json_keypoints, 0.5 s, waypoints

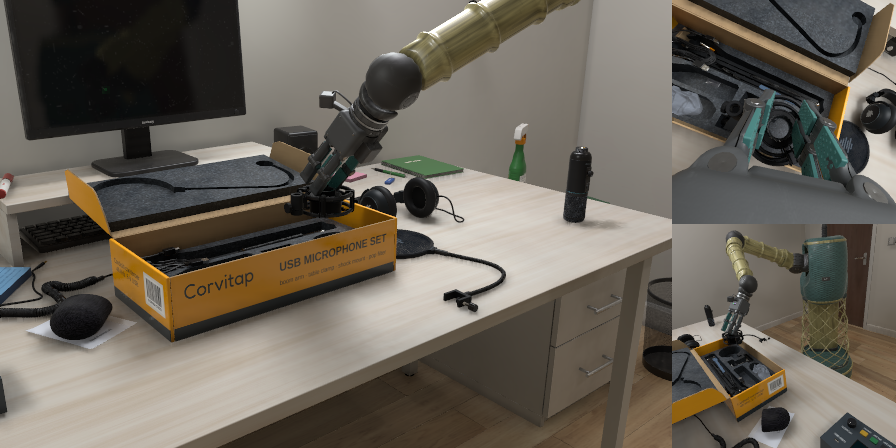R 918 -495 191, 52 -38 -76, -60 -80 -1, 34. Camera 768 669 496, 10 -94 -32, -99 -11 0
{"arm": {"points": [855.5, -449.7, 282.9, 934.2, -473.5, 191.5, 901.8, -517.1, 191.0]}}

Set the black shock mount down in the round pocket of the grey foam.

{"arm": {"points": [836.2, -495.9, 241.9, 903.6, -534.8, 150.0, 891.2, -551.1, 150.1]}}
